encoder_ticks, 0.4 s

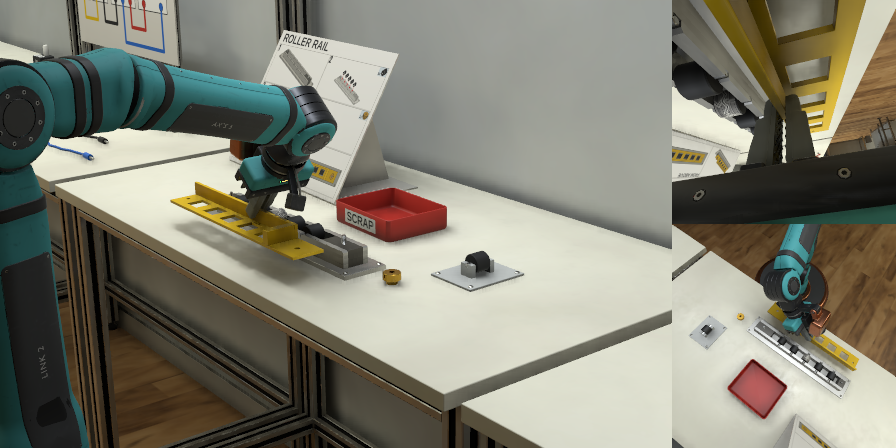R joints 14 -7 114 43 67 -89, 627 -1 70, 33 56 -76, -86 51 0, 5. Camera -916 -833 602, 87 39 -31, 40 -92 -3
2211,1963,3346,2533,2807,1036,5

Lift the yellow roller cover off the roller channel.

2209,1969,3393,2549,2768,1000,0
